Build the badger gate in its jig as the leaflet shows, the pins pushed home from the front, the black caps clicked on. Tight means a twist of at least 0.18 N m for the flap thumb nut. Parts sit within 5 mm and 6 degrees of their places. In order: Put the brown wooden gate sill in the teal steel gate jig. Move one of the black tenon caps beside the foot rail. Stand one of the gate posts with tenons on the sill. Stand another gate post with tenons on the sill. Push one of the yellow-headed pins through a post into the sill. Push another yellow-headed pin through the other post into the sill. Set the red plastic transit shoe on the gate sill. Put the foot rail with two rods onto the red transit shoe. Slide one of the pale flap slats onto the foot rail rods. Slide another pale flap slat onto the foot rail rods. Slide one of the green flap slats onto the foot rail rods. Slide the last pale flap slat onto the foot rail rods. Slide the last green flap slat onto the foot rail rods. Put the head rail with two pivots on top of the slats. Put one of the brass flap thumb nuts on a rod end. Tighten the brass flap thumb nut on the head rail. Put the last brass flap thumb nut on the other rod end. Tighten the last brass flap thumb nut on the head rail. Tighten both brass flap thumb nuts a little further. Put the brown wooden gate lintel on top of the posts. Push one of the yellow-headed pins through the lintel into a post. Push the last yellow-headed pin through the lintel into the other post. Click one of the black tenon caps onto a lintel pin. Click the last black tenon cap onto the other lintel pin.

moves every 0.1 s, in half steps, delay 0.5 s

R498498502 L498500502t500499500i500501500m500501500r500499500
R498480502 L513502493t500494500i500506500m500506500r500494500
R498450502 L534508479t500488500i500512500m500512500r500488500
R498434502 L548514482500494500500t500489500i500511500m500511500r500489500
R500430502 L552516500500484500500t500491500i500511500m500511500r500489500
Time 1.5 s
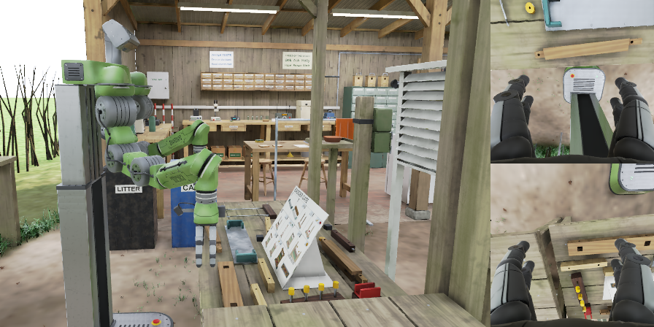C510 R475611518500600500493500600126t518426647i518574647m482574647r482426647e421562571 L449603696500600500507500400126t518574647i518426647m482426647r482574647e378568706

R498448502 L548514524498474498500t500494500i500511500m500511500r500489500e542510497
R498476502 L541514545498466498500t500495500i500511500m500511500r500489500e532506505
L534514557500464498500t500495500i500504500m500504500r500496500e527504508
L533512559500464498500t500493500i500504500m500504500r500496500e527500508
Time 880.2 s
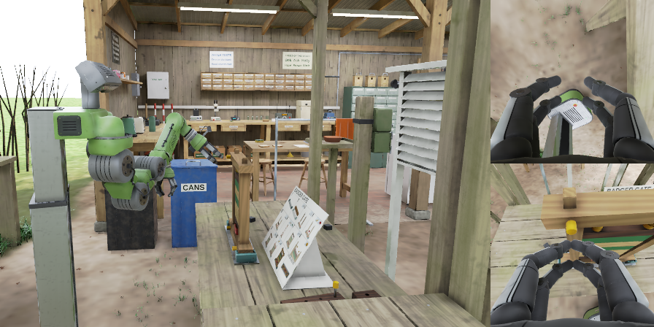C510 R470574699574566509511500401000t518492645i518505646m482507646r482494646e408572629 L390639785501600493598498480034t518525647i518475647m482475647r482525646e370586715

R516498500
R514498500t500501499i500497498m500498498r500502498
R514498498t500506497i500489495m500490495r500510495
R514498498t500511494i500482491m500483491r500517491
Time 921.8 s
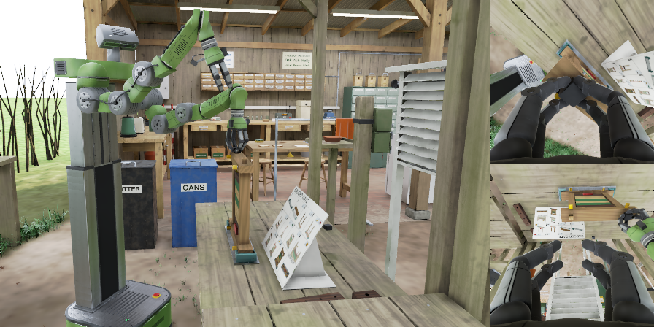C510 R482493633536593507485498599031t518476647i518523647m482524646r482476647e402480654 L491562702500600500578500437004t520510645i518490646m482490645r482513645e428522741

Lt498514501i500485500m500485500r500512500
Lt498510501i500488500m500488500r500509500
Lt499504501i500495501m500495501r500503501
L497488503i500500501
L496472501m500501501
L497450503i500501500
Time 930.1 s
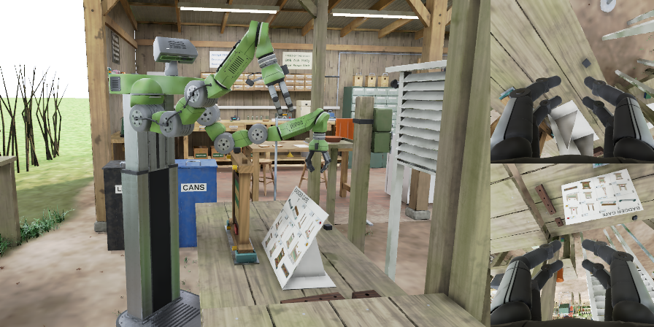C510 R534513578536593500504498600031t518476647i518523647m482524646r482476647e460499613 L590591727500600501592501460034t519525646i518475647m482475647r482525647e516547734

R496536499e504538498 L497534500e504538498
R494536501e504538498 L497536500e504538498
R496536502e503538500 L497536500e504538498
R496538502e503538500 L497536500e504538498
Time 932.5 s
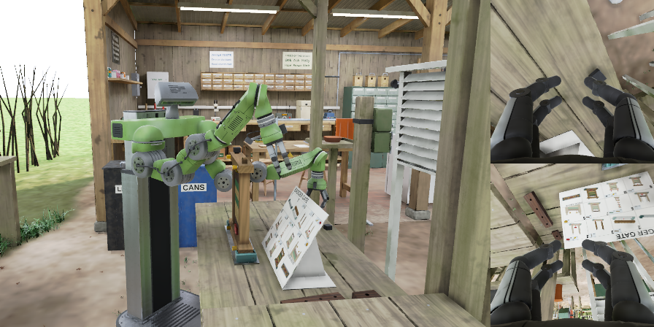C510 R534560578536593500504498600031t518476647i518523647m482524646r482476647e460547613 L590638727500600501592501460034t519525646i518475647m482475647r482525647e516595734

hold
Re501502498 Le504502498
hold
hold
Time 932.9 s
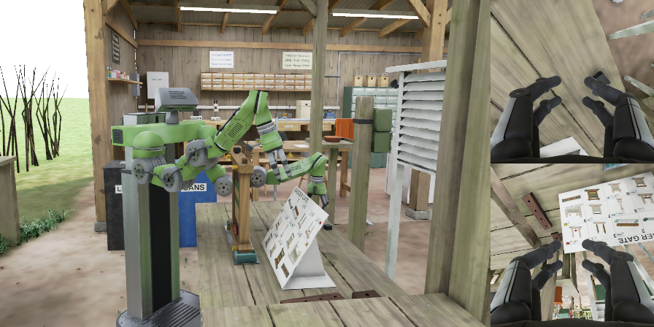C510 R534566578536593500504498600031t518476647i518523647m482524646r482476647e460553613 L590644727500600501592501460034t519525646i518475647m482475647r482525647e516601734

R497500500 L497498500 E502500
E516500
E544500
E578500
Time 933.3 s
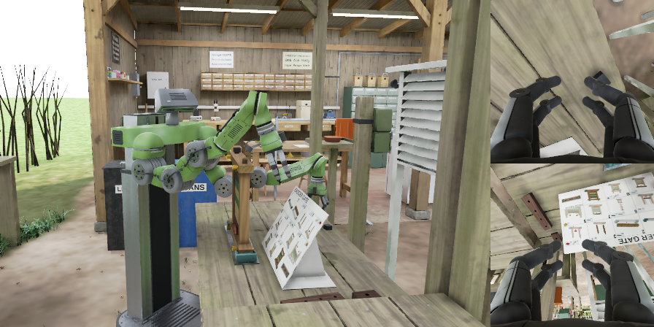C510 R534566578536593500504498600031t518476647i518523647m482524646r482476647e460554613 L590644727500600501592501460034t519525646i518475647m482475647r482525647e516602733

E605500
E618500
E611500
E588500
E553500
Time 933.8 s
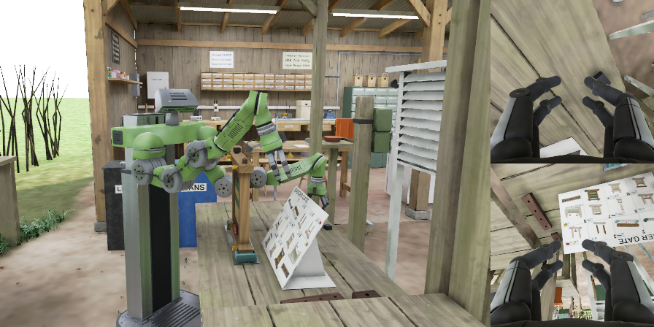C510 R534566578536593500504498600031t518476647i518523647m482524646r482476647e460554613 L590644727500600501592501460034t519525646i518475647m482475647r482525647e516602733

hold
hold
hold
hold
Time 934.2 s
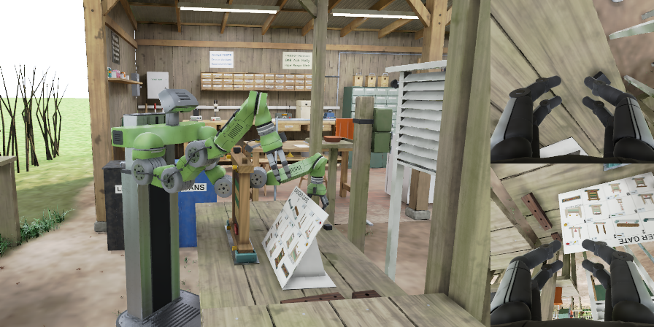C510 R534566578536593500504498600031t518476647i518523647m482524646r482476647e460554613 L590644727500600501592501460034t519525646i518475647m482475647r482525647e516602733

hold
hold
L510498492t500503500i500496500m500496500r500503500
L527498484t500504500r500504500
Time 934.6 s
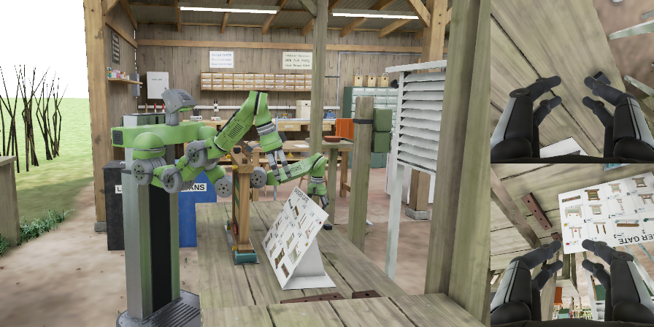C510 R534566578536593500504498600031t518476647i518523647m482524646r482476647e460554613 L590644727500600501592501460034t519525646i518475647m482475647r482525647e516602733

L545496474r500503500
L558496467
L551496470
L534496480
L516496490497500497500
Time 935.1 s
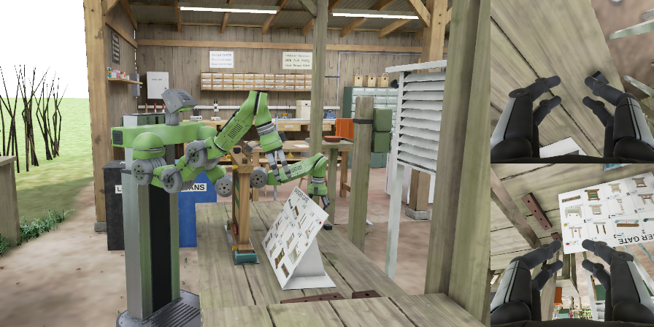C510 R534566578536593500504498600031t518476647i518523647m482524646r482476647e460554613 L592644726500600501592501460038t519527646i518473647m482473647r482527647e517602733

hold
hold
hold
hold
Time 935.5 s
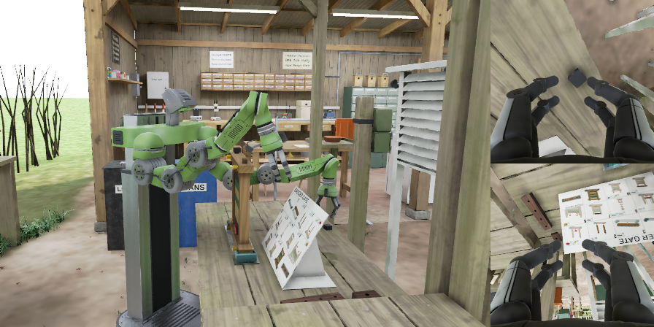C510 R534566578536593500504498600031t518476647i518523647m482524646r482476647e460554613 L603644719499600501592502460042t519529646i518471647m482471647r482529647e527596729

hold
hold
L496498501
hold
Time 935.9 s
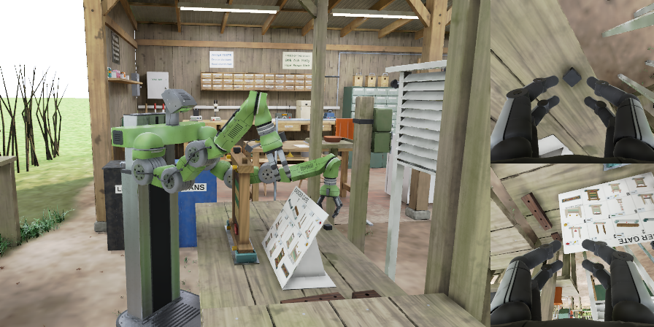C510 R534566578536593500504498600031t518476647i518523647m482524646r482476647e460554613 L605644719500600500592500460042t519529646i518471647m482471647r482529647e529595729

hold
L498510500
L496524501502500500500
L496540501
L496548501
L496550499
L498544498
L498530498
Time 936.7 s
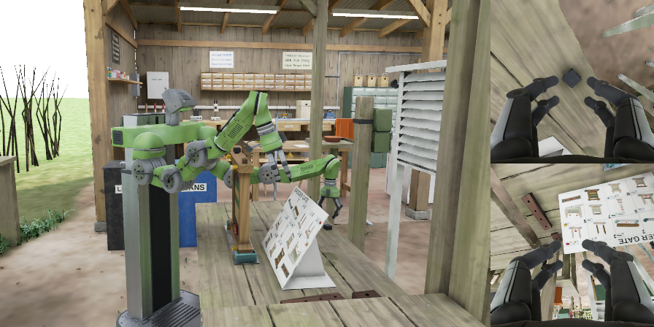C510 R534566578536593500504498600031t518476647i518523647m482524646r482476647e460554613 L605646719500600500592500460042t519529646i518471647m482471647r482529647e529596729

L496516501
L496506501
hold
hold
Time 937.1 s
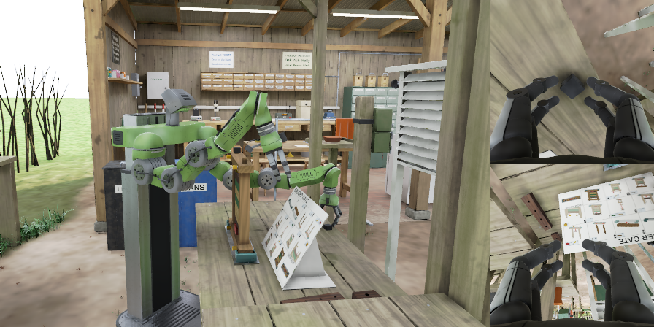C510 R534566578536593500504498600031t518476647i518523647m482524646r482476647e460554613 L605657719500600501592500460042t519529646i518471647m482471647r482529647e529602729

hold
hold
Lt500496500i500505500m500506500r500495500
hold
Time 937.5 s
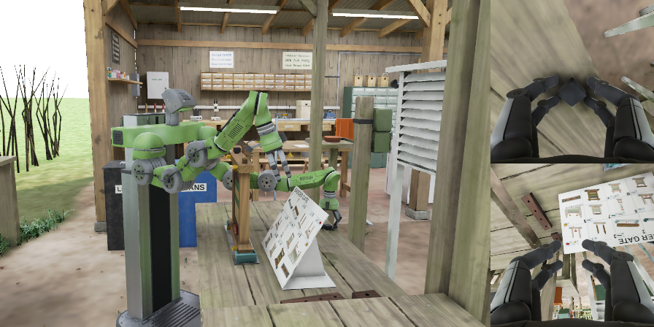C510 R534566578536593500504498600031t518476647i518523647m482524646r482476647e460554613 L605660719500600500592500460042t519529646i518471647m482471647r482529647e528605729

Lt500496500i500505500m500506500r500495500
Lt500496501i500505500m500506500r500495500
Lt500496501i500505500m500506500r500495500
Lt500495500i500505500m500506500r500495500
Lt500494500i500505500m500506500r500495500
Lt500494500i500505500m500506500r500495500
Lt500494500i500506500m500506500r500495500
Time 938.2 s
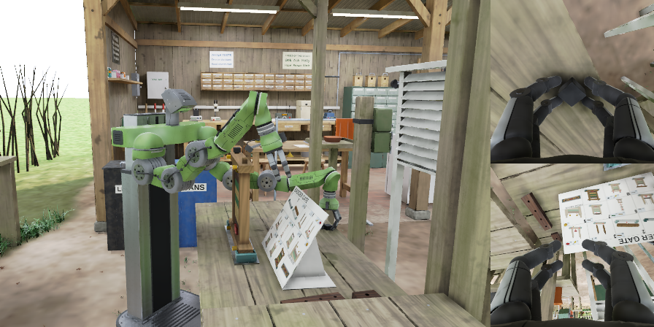C510 R534566578536593500504498600031t518476647i518523647m482524646r482476647e460554613 L605660719500600500592500460033t519525646i518476647m482477647r482524647e528605729

Lt500494500i500506500m500506500r500495500
Lt500494500i500506500m500503500r500494500
Lt500498499i500502499m500503499r500497499
Lt500485492i500522489m500523488r500478489
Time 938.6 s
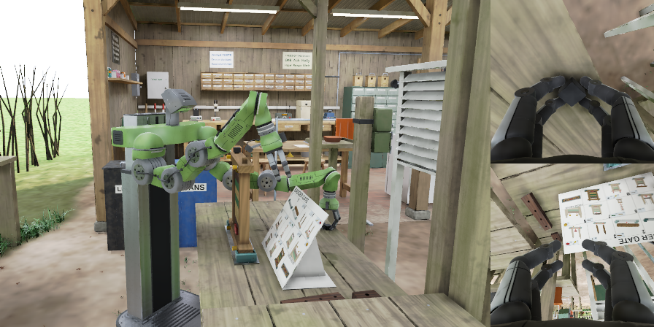C510 R534566578536593500504498600031t518476647i518523647m482524646r482476647e460554613 L605660719500600500592500460020t519518647i518482647m482484647r482518647e528605729

Lt500472483i500539474m500541472r500461474
Lt500465475i500548461m500548459r500453462
Lt499467477i500546463m500546461r500454463
R496484501 L496492501t498468478
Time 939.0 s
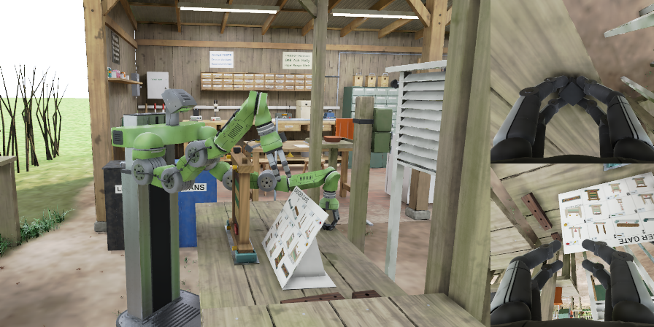C510 R534566578536593500504498600031t518476647i518523647m482524646r482476647e460554613 L605660719500600500592500460011t519513648i518486648m482487648r482514648e528605729

R496456501 L496484501t497470480
R496436501 L496470501
R496432499 L494452501
R494446499 L480448511
